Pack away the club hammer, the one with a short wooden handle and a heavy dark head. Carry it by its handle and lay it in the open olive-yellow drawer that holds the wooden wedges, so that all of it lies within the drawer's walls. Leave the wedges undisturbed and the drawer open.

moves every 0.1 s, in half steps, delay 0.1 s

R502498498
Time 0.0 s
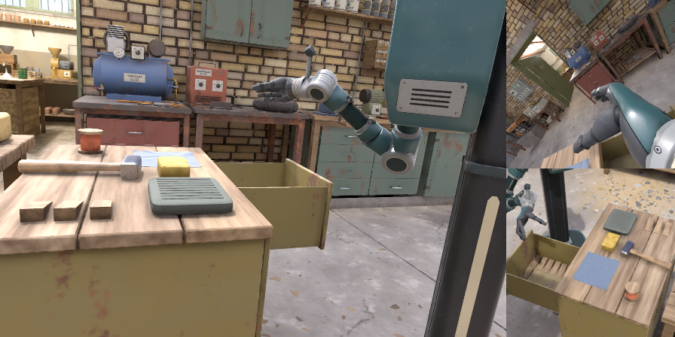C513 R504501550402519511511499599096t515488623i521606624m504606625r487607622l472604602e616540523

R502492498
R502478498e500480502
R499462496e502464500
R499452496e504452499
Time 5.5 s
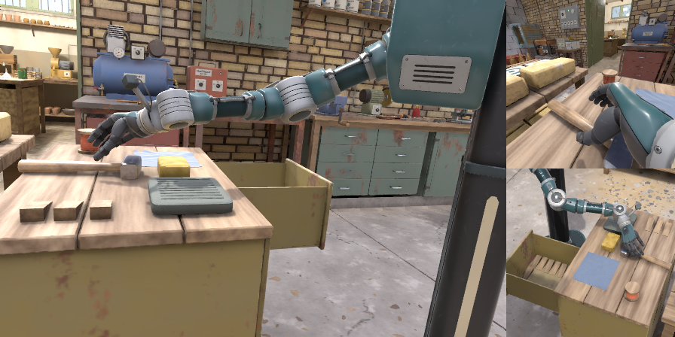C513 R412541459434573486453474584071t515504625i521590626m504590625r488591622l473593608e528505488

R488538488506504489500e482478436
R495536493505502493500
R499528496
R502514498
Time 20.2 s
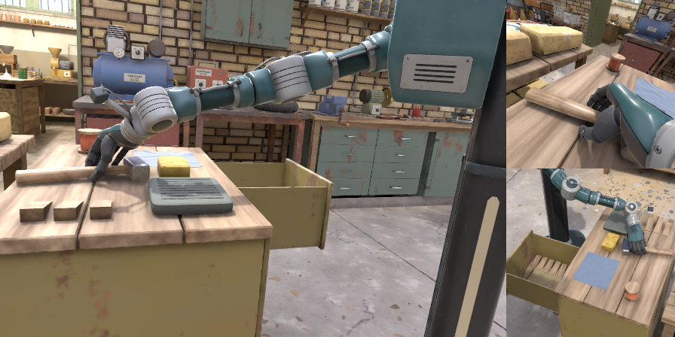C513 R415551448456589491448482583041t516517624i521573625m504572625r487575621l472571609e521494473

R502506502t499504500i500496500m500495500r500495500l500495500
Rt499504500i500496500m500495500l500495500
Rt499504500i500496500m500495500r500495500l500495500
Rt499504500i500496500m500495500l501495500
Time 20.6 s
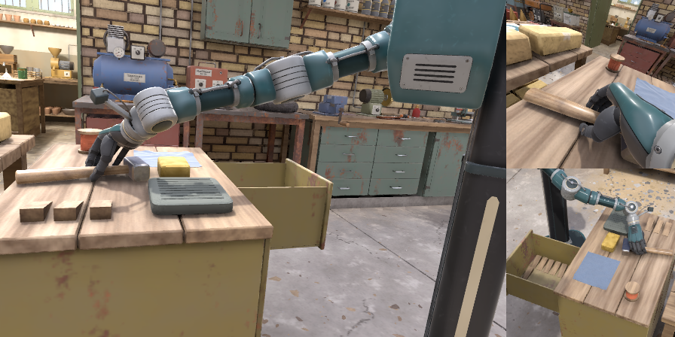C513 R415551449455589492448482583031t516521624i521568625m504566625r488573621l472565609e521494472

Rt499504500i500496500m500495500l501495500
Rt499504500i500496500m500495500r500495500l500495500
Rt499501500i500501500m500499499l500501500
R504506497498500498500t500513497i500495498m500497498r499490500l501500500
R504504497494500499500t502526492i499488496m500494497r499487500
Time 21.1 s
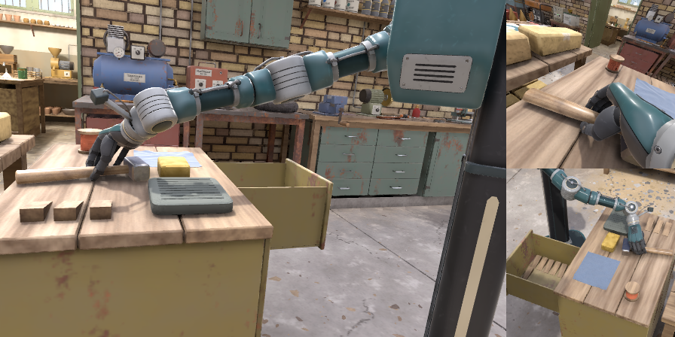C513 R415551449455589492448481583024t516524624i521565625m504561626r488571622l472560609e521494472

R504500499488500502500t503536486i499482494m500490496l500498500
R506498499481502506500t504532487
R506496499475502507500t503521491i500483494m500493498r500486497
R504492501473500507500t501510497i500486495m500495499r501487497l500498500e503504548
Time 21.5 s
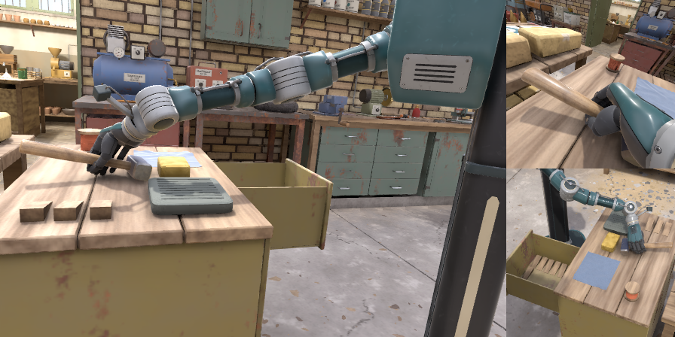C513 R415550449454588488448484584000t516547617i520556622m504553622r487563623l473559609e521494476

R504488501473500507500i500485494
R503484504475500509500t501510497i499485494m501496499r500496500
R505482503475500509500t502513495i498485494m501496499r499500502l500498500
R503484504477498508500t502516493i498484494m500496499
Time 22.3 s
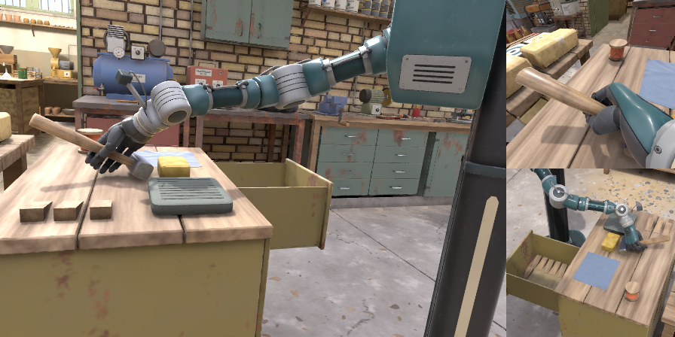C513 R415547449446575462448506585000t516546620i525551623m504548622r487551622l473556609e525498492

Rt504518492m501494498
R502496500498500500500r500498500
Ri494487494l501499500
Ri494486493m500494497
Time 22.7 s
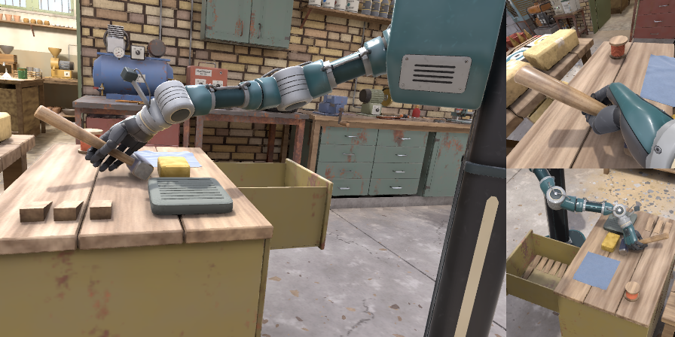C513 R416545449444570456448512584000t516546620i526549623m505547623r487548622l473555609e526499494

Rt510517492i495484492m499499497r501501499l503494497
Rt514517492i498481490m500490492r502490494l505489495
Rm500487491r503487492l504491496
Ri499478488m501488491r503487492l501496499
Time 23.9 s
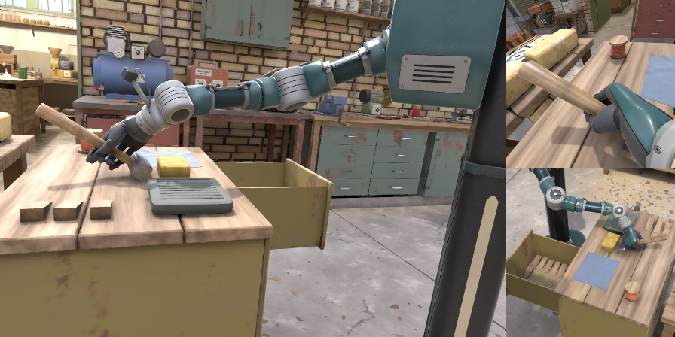C513 R415545449444570455447512584000t516546621i521552624m505532610r491524603l475548606e526499494

Rl503495497
Rm500495493r501500499l503495497
Ri499495497m500500497r500502499l503495496
Rm500496493r500498494l505491493
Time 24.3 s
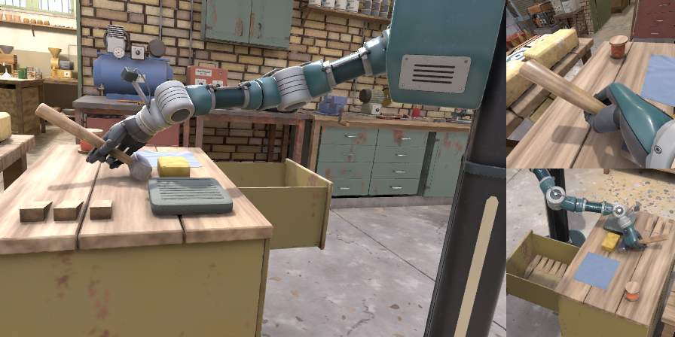C513 R416545449444570455447512584000t517546621i521552625m505530607r492525600l477543603e526499494

Rt516518490i499492496m500495492
R502496498t513513492i499490496m500496493r500498497
Rt507511493m500498495r500500501
Ri500496499m500500495r500501502l504498498
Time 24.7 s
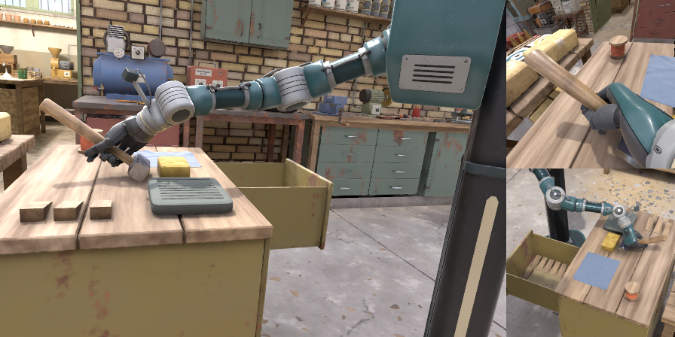C513 R416546450444570455447512584000t534555616i521552624m505526598r492523594l479537599e526499494

R502496498i500498499m500500495l505499498
Rt500508495m500500495r500499496
hold
hold
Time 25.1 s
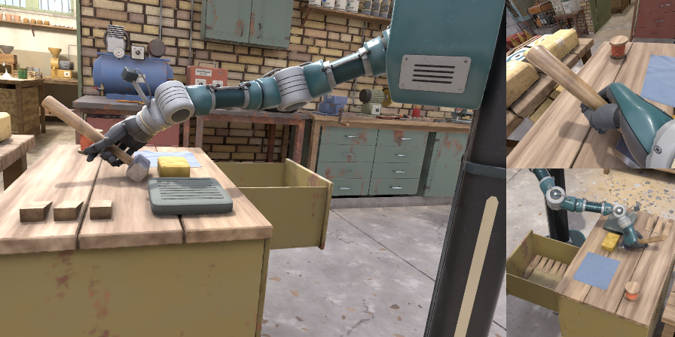C513 R416545449444570455447512584000t535557614i521552623m505526592r492523594l480536598e526499494

hold
Rt509506495i499491495m500502497r500501497l503499497
Rm500501496r500500495
Rm500501495r500500495
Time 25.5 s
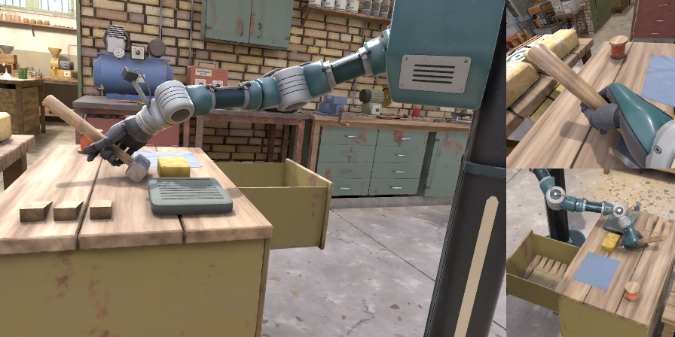C513 R415545449444570455447512584000t537558613i521550622m505526590r492523591l481535597e526499494

Rt504505496i500498500m500500495r500500495l504500498
Rt502505496m500501495r500500495
Rm500501495r500500495l504500498
R502498500t499504498m500501496r500500495
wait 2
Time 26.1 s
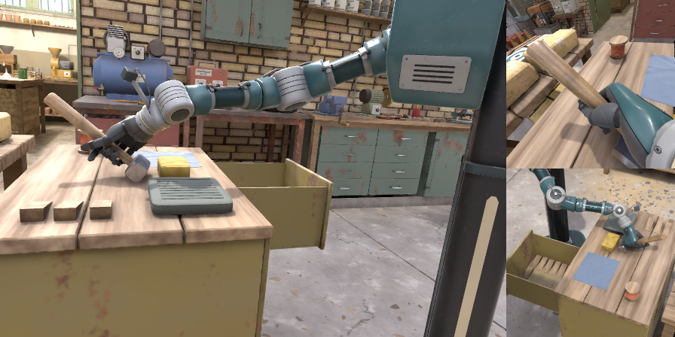C513 R415545449444570455448512584000t545560610i521547621m505528581r492524583l481535595e526499494

R502490498504500497500t505504496m500502496r500501495
R501480496509498492500t509505495l503500498
R499466494512498488500r500501495
R497460494515498485500t506502497i500497499r499501495l504500497e480458481
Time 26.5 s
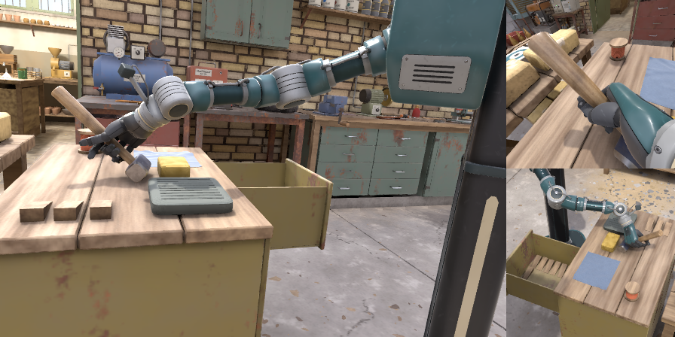C513 R415543449447573458447511584000t551563607i520545620m505530577r492525576l481535594e525498494

R497450496517498484500t501501499i500496498r499501495e475452478
R502442498517498484500t497500500i500496497r499502496l504499497e480452483
R511424502514498489500e484452501
R520418506509498492500e490448520
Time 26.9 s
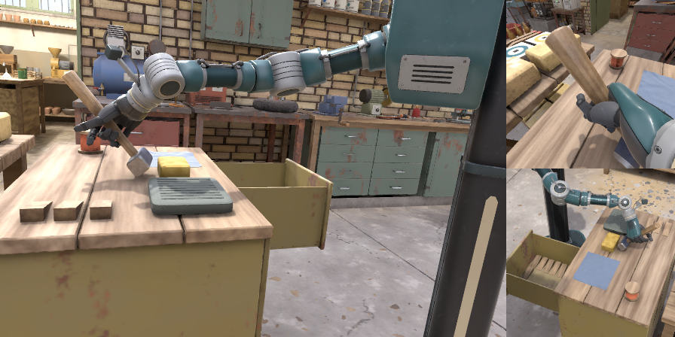C513 R415536449453581464448507585000t553564606i521542618m505530576r491526573l481537594e522490491

R523422512i500499499e491444528
R518440511505500493500t499500500i499497498m500501498e493454518
R512464508t498500501i499496497e494472503
Rt497500501e495488493
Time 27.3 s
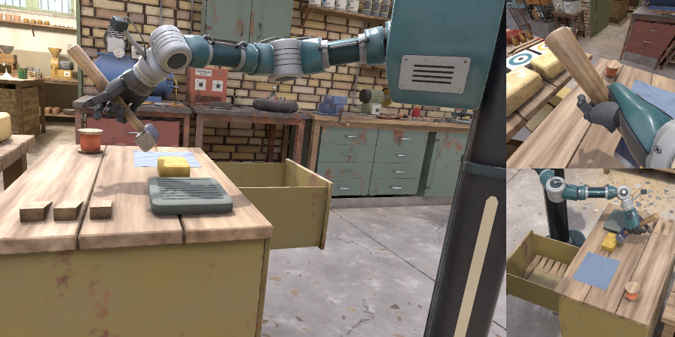C513 R418522451454582467448505585000t550563607i520539616m505531576r491526573l481537594e521481497

R504494499503500495500i499497498
Rt498501500i499498498
R504492501505500493500
R504492501504500491500
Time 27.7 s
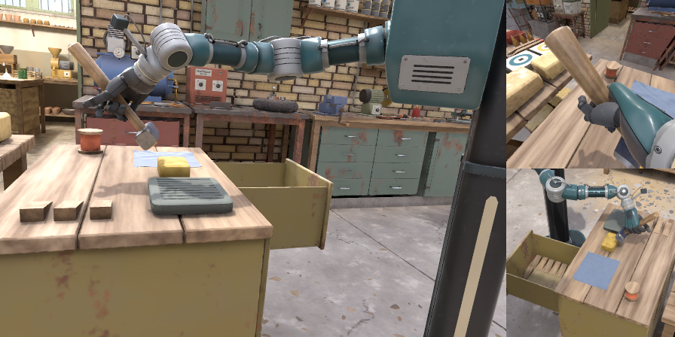C513 R418522451454582467447505585000t548563608i519536613m505531575r491526573l481537594e521481497

hold
R504494499504500491500
R504494501
hold
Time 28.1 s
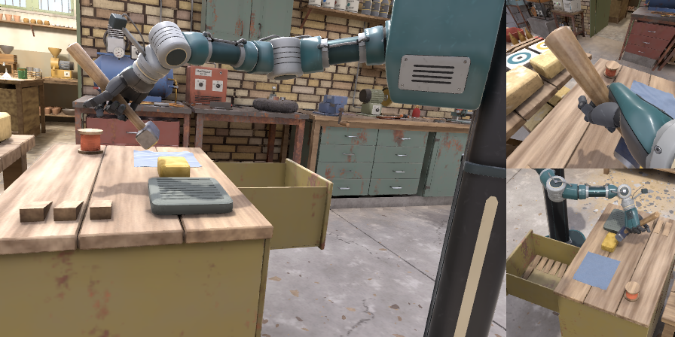C513 R418522451456584467448505585000t547563608i519536613m505531575r491526573l481537594e520480497

hold
hold
R518486517
R535480536e517494548
R555472561503498493500e529492578
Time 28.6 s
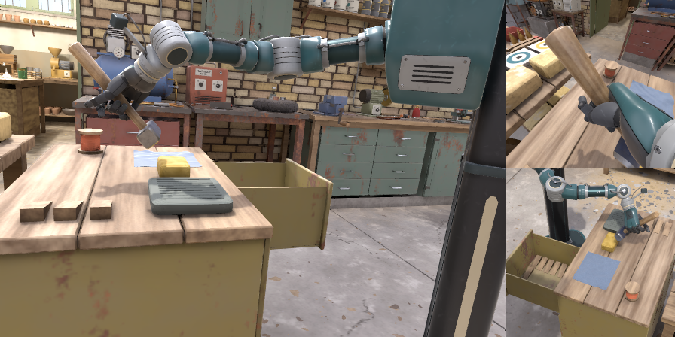C513 R420521452456584468448505585000t547563608i519536613m505531575r491526573l481537594e521480498

R565468575e541486594
R573466584503498493500e550484600
R578470587503498493500e560488600
R580478588e570492598
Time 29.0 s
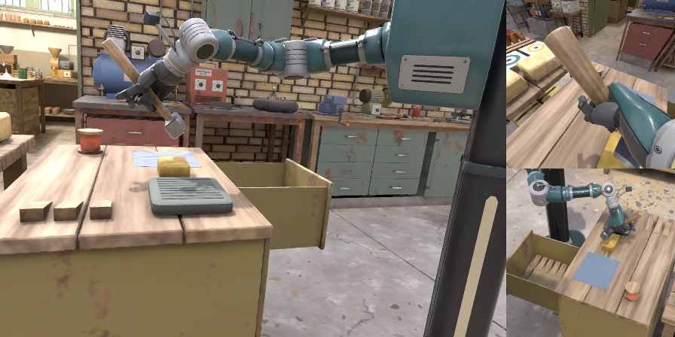C513 R433517467456583467447506584000t547563608i519536613m505531575r491526573l481537594e529480516

R581488590503498493500e577492595
R581494590e582492588
R580498588502498491500e587492581
R580500588e589492572
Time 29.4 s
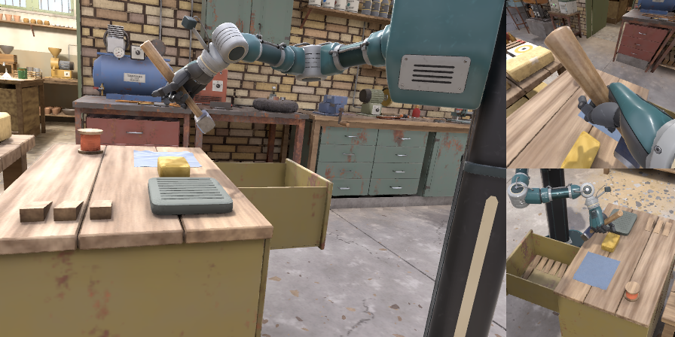C513 R448516486457583466446506584000t547563608i519536613m505531575r491526573l481537594e544479535

R580502586503498493500e597488569
R578502587e599488560
R578502587505498493500e606488555
R578504589e607484547
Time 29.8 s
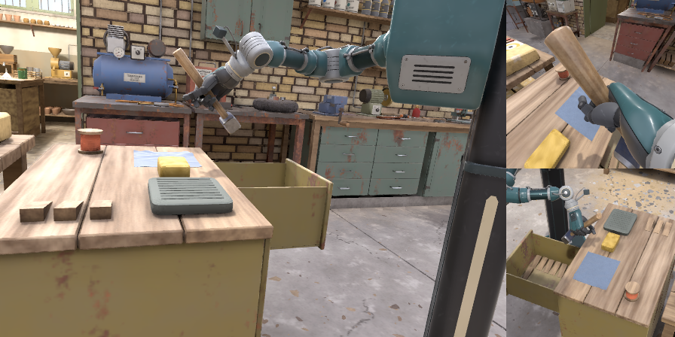C513 R464518503457583464445507583000t547563608i519536613m505531575r491526573l481537594e564479548

R578506589503498493500e612482539
R578508587503498493500e612482531
R578508587e608480522
R577520583504498491500e603478515
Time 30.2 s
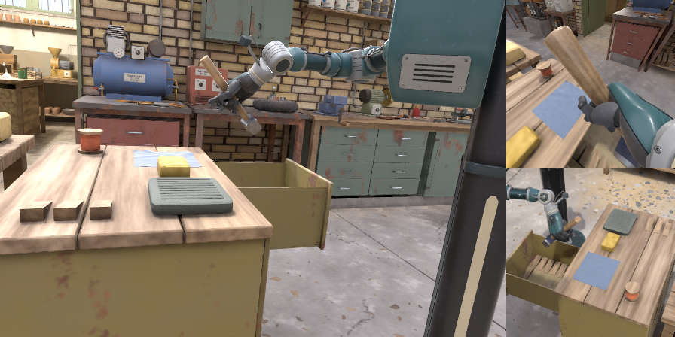C513 R480520521458583463443508582000t547563608i519536613m505531575r491526573l481537594e587477556

R572532580e595482508
R563552571504498489500e574490502
R553574561504498487500e551502498
R537592542504498487500e522510498
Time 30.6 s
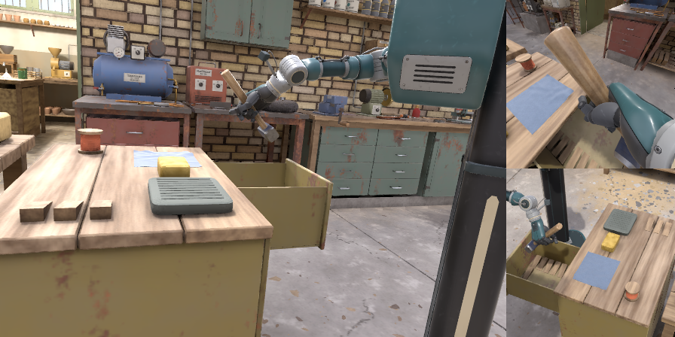C513 R494529537461584463442510581000t547563608i519536613m505531575r491526573l481537594e606474557

R523604526506500487500e500520498
R510610510505500485500e475532497
R502612502505500485500e466542494
R499612496505500485500e458546492
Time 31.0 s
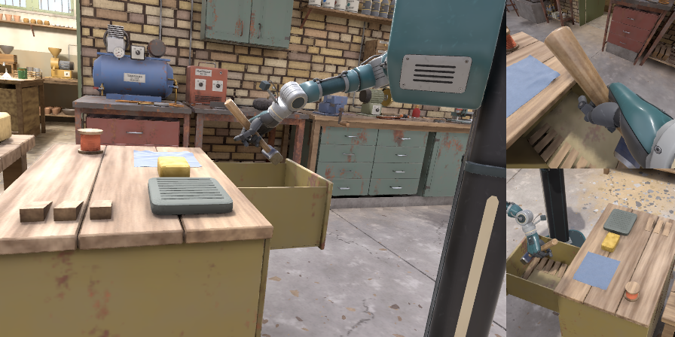C513 R498552542467586462442513580000t547563608i519536613m505531575r491527573l481537594e607478556

R500612498507500484500e457546490
R500612498507500484500e455548486
R500612498506500487500e454550482
R499610496506500487500e453552479
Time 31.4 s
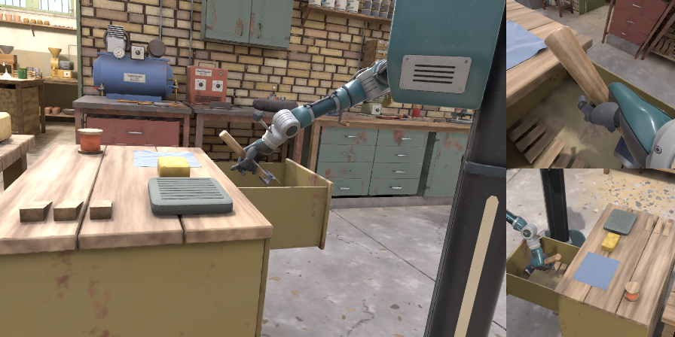C513 R497576542473589463442515580000t547563608i519536613m505531575r491527573l481537594e599489554

R500606498507500484500e452550475
R500590498509500484500e452544475
R500574498511502482500e453536477
R498552498511502484500e457528480
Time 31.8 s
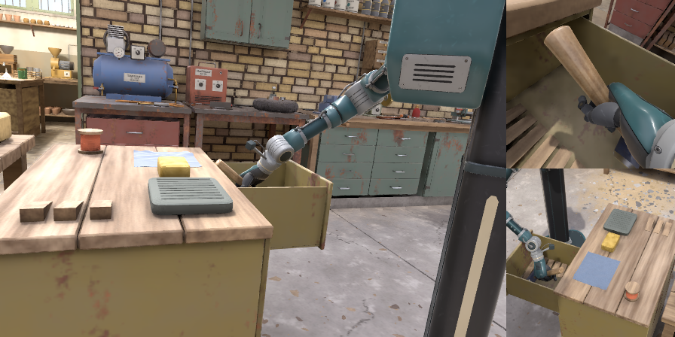C513 R497597541479591465443518580000t547563608i519536613m505531575r491527573l481537594e591500549

R498538498511504484500e462518483
R500528500511504484500e466514484
R500522500511502484500e469512486
R500510500e478504492
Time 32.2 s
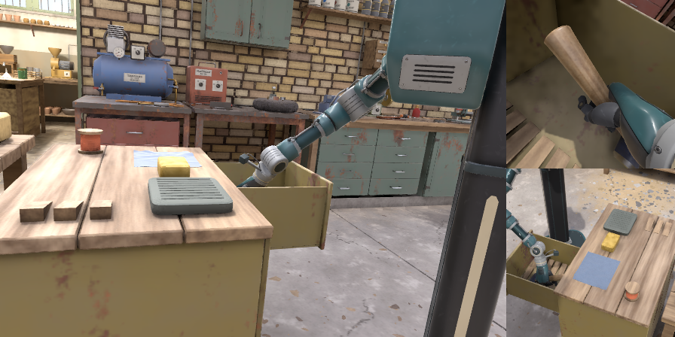C513 R497606542485594469446518582000t547563608i519536613m505531575r491527573l482537594e585505545

Re485496499
Re492494502
Re492494502
Re492496500
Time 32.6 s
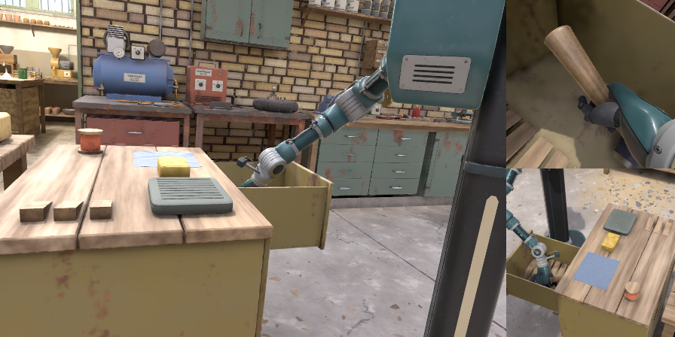C513 R497608542486595471446518582000t547563608i519536613m505531575r491527573l482537594e583506544

Re492496500
Re492496500
Re492494502
Re492494502
R502498498500500500500t500501500r500500499l502498498e492494502
Rt500501500m500499500r500499500l500499500e492494502
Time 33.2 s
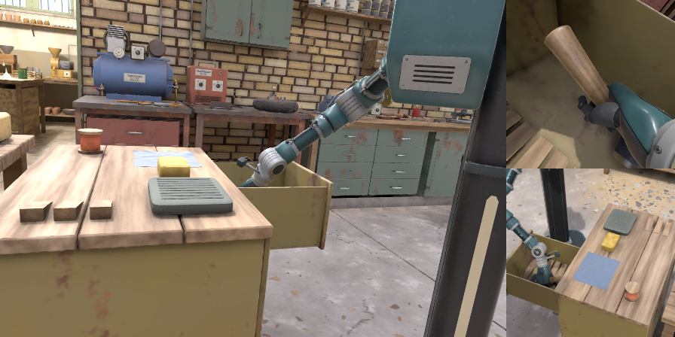C513 R497608542486595470446518582000t547563608i519536613m505531575r491527573l482537594e583506544

Rt500499500i500501500m500501500r500501500l500501500
R504496497505502495500t500498500i501502500m500502501r500502501l499501500
Rt500497500i501503500l499501500
Rt499495503i502504502m500502505r499503504l498501500
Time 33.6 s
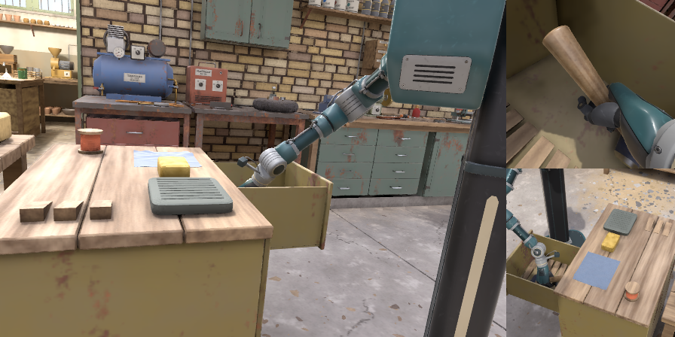C513 R496608542485594470446518582000t547561608i520538613m505532576r491527575l480540596e583506545

R502498500t487475512i503519508m500513527r498517529l495516508
Rt475457515i505537511m499538542r497538541l492535513
Rt477452511i502538509m499539535r497549536l493545510
Rt482473504i500524504m499526517r498536517l498536502
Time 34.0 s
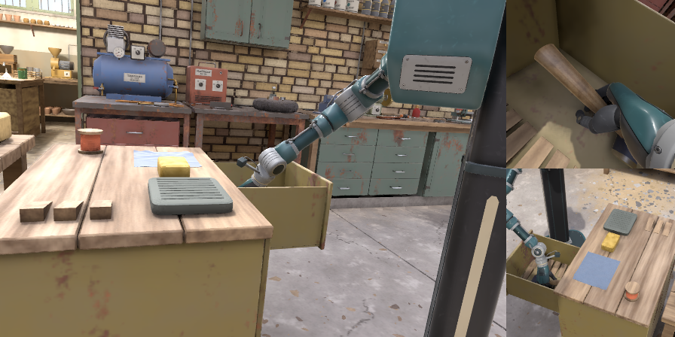C513 R497608542486595471446518582016t530530622i524566623m505555612r488553612l471565608e582506544

Rt491491501i498510501m500515506r500523505l501517498
Rt494500500i497502500m500512504r500508502l502500500
R500486498t497501500m500513504r500502501l502494501
R501470496t498500500m500510503
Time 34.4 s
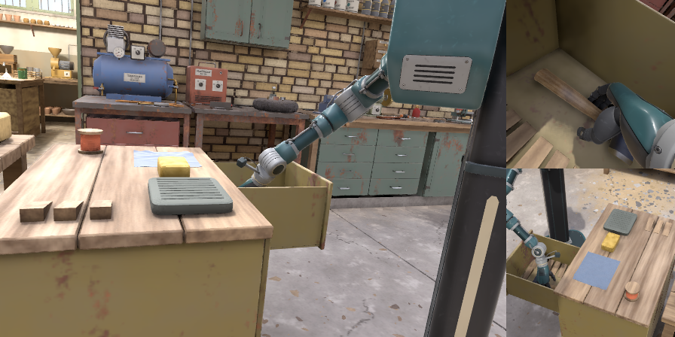C513 R497608542486595471446517583055t517512625i522583625m504581624r488583622l472588608e582506544

R502452498i499499500m500500501
R500436498m500496499
R500420498498498502500m500495499e521454526
R502402498497498505500e528442531
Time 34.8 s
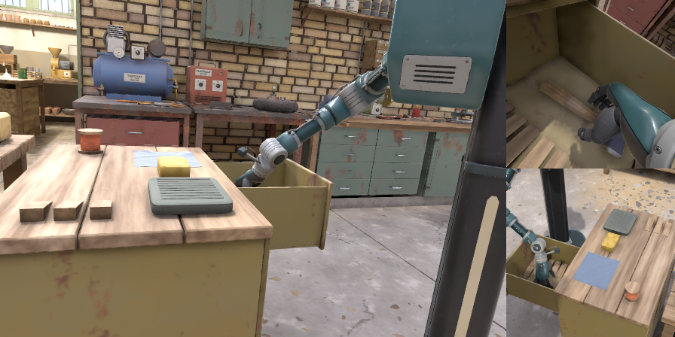C513 R497598542486595471447517583056t515512625i521582625m504583626r487582622l473584609e585502547

R502392500495498505500m500499500
R502386498495498507500
R500386498495498507500
R502386498495498505500
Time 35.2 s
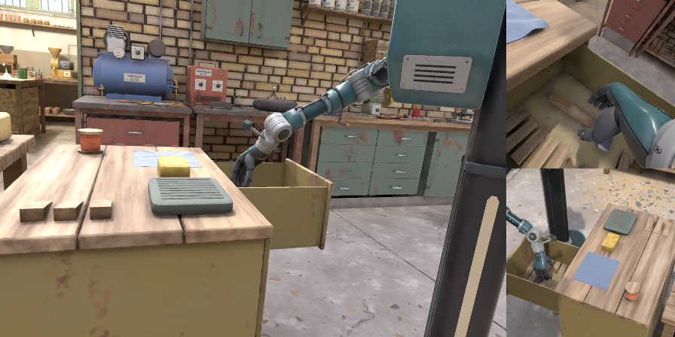C513 R497576542482593469445517582055t515512625i521582625m504582626r487582622l473584609e592490553

R502386498493496507500e540446517
R502386498491494514500e545448514
R502392500486490521500e555454510
R502400502483488526500e558462505
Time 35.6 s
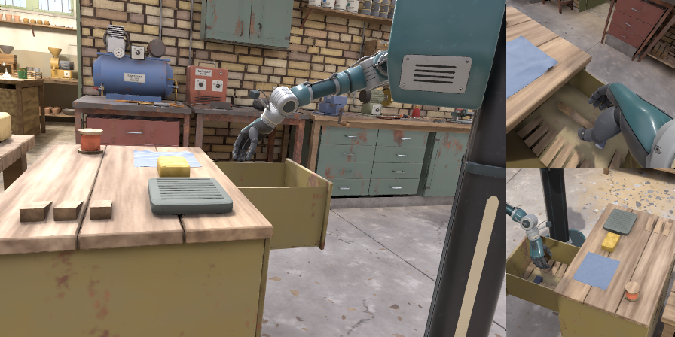C513 R497554542476590463442517579055t515512625i521582625m504582626r487582622l473584609e600480556

R505412503479488529500e557468501
R504424501479488530500
R502436502479488529500
R502444500483488526500
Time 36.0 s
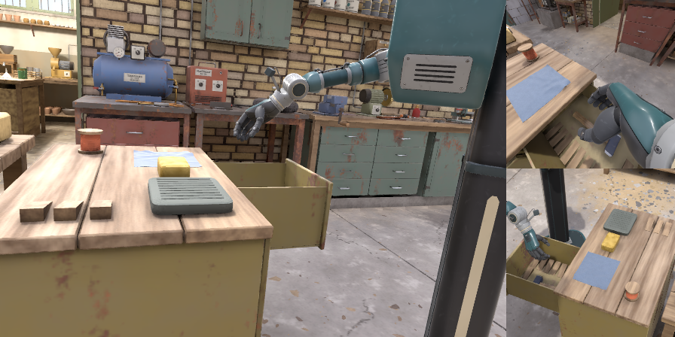C513 R497537542464578449432515571055t515512625i521582625m504582626r487582622l473584609e611474557

R500454502486490521500
R502468500489494516500
R502480498494496509500
hold
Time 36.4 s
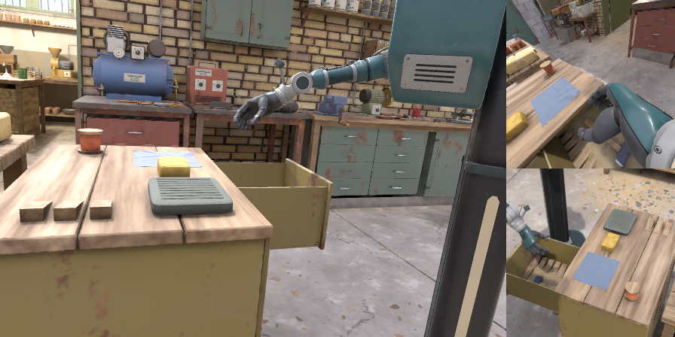C513 R497528542458567439426512566055t515512625i521582625m504582626r487582622l473584609e616471556

hold
R499500496500500500500
hold
R501498496
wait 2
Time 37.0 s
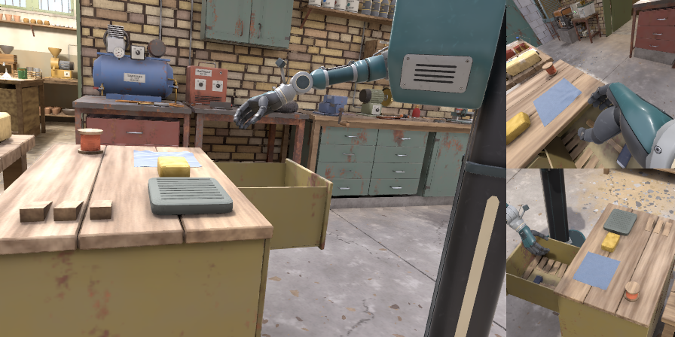C513 R497528542458567439425512565055t515512625i521582625m504582626r487582622l473584609e617471556

hold
hold
hold
hold
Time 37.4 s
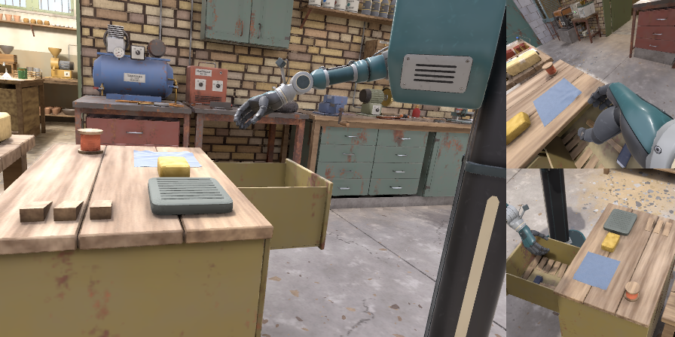C513 R497528542458567439425512565055t515512625i521582625m504582626r487582622l473584609e617471556

hold
hold
hold
hold
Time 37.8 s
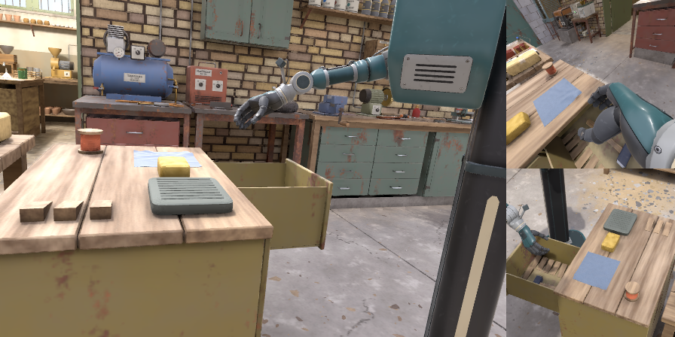C513 R497528542458567439425512565055t515512625i521582625m504582626r487582622l473584609e617471556

done
